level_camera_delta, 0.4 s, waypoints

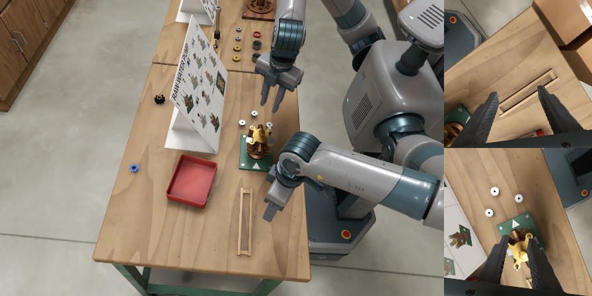R 195 739 665, 0 100 1, 79 0 -61, 34. L 186 773 336, 0 100 0, -52 0 -85, 69. Base. Camera 944, 5 83 55, 100 -6 0

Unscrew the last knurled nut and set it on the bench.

R510542418499527500500 L500500500500500500500 B500500500
